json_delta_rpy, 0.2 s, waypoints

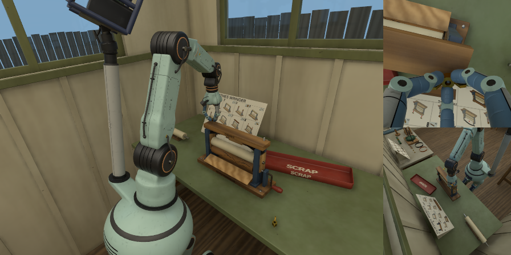R 404 129 265, 1 0 -100, 30 95 0, 13, tips 0 -14 146, 14 6 146, -13 7 146. Base. Camera -347 -580 740, 57 68 -45, 74 -67 -8

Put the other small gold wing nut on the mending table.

{"arm": {"position": {"x": 1.0, "y": 0.2, "z": 0.5}, "rotation": {"roll": -0.2, "pitch": 0.0, "yaw": 24.9}, "grip": 0.00, "thumb": {"thumb_x": 0.0, "thumb_y": 8.3, "thumb_z": -3.8}, "index": {"index_x": -12.7, "index_y": -5.2, "index_z": -6.5}, "middle": {"middle_x": 12.8, "middle_y": -7.5, "middle_z": -7.1}}, "base": {"forward": -0.1, "left": 0.0, "turn_left": 0.0}}
